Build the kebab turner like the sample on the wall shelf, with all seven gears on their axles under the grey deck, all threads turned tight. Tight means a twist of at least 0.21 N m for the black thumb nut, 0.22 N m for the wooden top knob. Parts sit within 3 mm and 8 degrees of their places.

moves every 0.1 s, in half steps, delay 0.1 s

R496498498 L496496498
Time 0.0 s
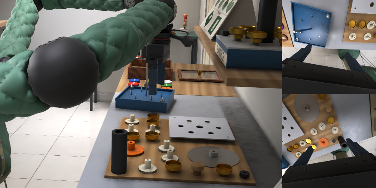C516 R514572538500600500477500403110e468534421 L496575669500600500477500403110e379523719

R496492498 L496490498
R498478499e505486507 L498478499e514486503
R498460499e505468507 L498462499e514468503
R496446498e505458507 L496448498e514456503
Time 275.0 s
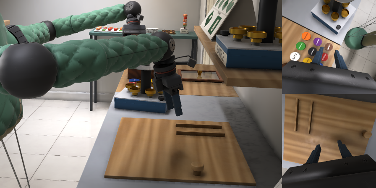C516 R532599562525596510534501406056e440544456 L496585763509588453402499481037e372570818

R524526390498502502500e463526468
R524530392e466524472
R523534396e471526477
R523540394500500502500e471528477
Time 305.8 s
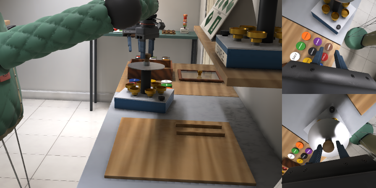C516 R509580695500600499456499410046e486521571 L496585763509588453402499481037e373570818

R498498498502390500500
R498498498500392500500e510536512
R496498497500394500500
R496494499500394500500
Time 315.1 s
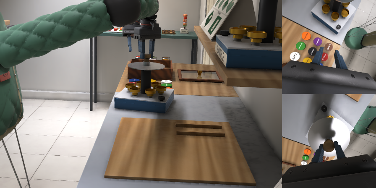C516 R509580696500600500407500462034e483514571 L496585763509588453402499480037e373570818

R497498493496606501500
R495498493498608502500e483466528
R495498493498608502500
R495498493498608502500
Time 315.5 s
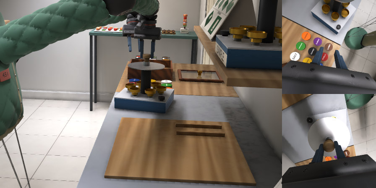C516 R509580696500600501407499537034e479505573 L496585763509588453402499481037e373570818

R495498493498608502500
R493498493498606502500e476466533
R493498493498604502500e474464536
R493498495498590502500e478472535
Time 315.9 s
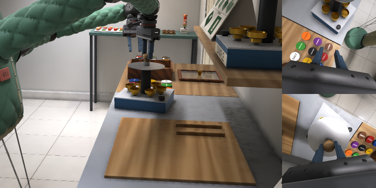C516 R509580696500600501459499591034e473496576 L496585763509588453402499481037e373570818

R493498495498572502500e485482532
R493498495498566502500e485484532
R495498495498564502500
R497498495498566502500
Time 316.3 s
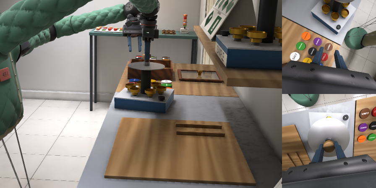C516 R509580696499600501510499600034e468490579 L496585763509588453402499481037e373570818

R497500495498564500500
R499500496498568500500
R499500496498562500500
R499498494498540500500
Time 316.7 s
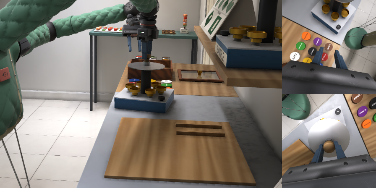C516 R509580696499600501551499586035e464484582 L496585763509588453402499481037e373570818

hold
hold
R497498495500506500512
hold
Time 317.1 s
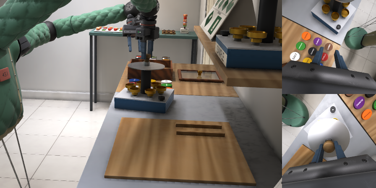C516 R509580696500600501559499580034e463483583 L496585763509588453402499481037e373570818

R497498495
hold
hold
hold
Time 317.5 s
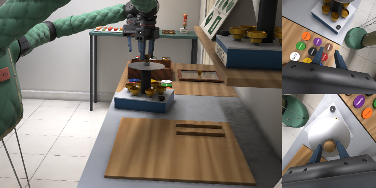C516 R509580695499600501561500579046e463483583 L496585763509588453402499481037e373570818

hold
R498492498
R498474498
R497452495
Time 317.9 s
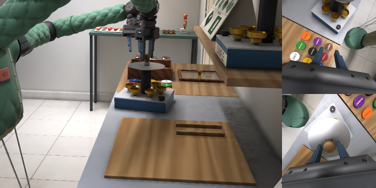C516 R509580696499600501561500579046e463483583 L496585763509588453402499481037e373570818

R486436490
R471436479
R450448461
R430464444e470462459
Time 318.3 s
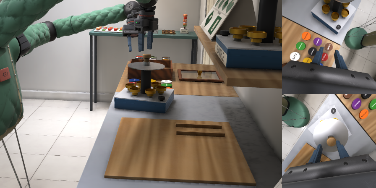C516 R505568693500600501561499579046e458476577 L496585763509588453402499481037e373570818

R416478434
R410486431
R410494431
R413496435
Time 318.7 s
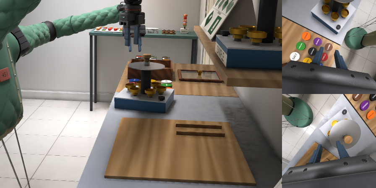C516 R488564680500600501561499579046e449466563 L496585763509588453402499481037e373570818

R431498448
R450498461
R473500479
R489498492
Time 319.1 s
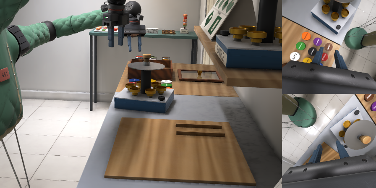C516 R475564670500600501561499579046e444462555 L496585763509588453402499481037e373570818

hold
hold
hold
hold
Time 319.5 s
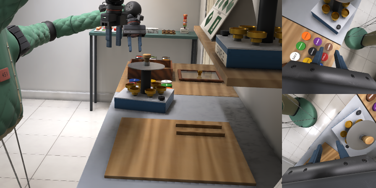C516 R475564670499600501561500579046e444462555 L496585763509588453402499481037e373570818

hold
hold
hold
hold
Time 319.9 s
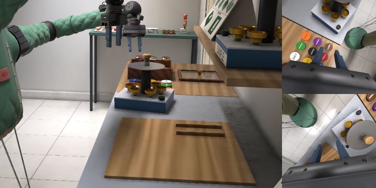C516 R475564670499600501561500579046e444462555 L496585763509588453402499481037e373570818

hold
hold
hold
hold
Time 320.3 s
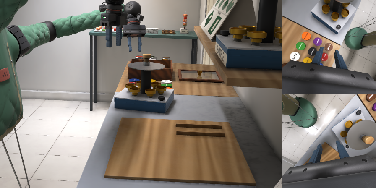C516 R475564670499600501561500579046e444462555 L496585763509588453402499481037e373570818

done
